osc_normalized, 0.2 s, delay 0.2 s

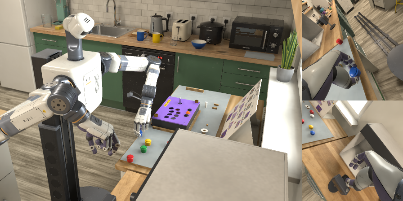R 421 -480 317, 0 0 -100, 94 35 0, 35, tips 15 22 124, 23 72 126, 6 72 125, -10 41 66, -21 39 60. L 354 66 38, 1 0 -100, 0 100 0, 24, tips 15 -26 125, 24 -65 126, 6 -65 125, -10 -40 65, -21 -39 59. Camera 796 -1181 897, -26 85 -45, 95 31 2

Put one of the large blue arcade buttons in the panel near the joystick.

[0.000, 0.000, 0.000, 0.000, 0.000, 0.000, 0.27, 0.000, 0.000, 0.000, 0.000, 0.000, 0.000, 0.000, 0.000, 0.000, 0.000, 0.000, 0.000, 0.000, 0.000, 0.000, -0.002, 0.007, 0.133, 0.000, 0.000, 0.000, 0.86, 0.001, -0.011, -0.005, -0.004, 0.012, -0.006, -0.006, 0.012, -0.007, 0.000, 0.000, -0.010, 0.000, -0.007, -0.011]
